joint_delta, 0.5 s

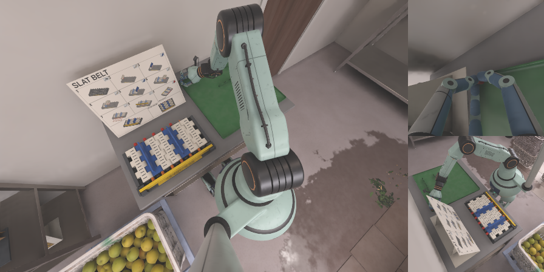R joints 21 52 90 99 48 37, 643 -70 827, 65 51 -57, -45 -35 -82, 3, tips 0 -2 144, 11 4 145, -14 6 145. Torso joints 258. Base. Head -34 68. Camera 21 178 1481, 32 -21 -92, -55 -83 0

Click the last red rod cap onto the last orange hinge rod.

R505396555389467418497t500503498i491497496m509498496 B500500500 E501500
